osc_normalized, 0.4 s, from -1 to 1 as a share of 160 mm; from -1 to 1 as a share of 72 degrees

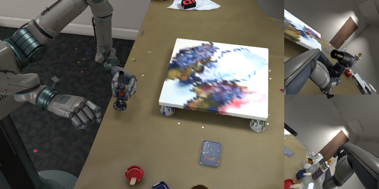R 467 128 1034, 61 11 -79, 74 29 61, 29, tips 16 13 109, 16 79 107, 6 36 87, -9 31 78, -19 32 71. L 323 387 856, 54 -81 -21, -83 -56 1, 27, tips 16 -16 123, 16 -59 122, 3 -57 124, -13 -54 119, -28 -54 107. Camera 1021 -245 1831, -48 50 -72, 75 66 -4

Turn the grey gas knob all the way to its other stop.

[0.065, 0.068, -0.008, -0.098, -0.134, 0.156, 0.67, 0.001, 0.037, -0.007, 0.001, -0.040, 0.005, 0.000, 0.000, 0.000, 0.001, 0.001, -0.004, 0.004, -0.002, -0.005, 0.281, -0.118, 0.097, -0.014, 0.015, -0.001, 0.74, -0.008, 0.000, 0.000, 0.000, 0.000, 0.000, 0.000, 0.000, 0.000, 0.000, 0.000, 0.000, 0.000, 0.000, 0.000]
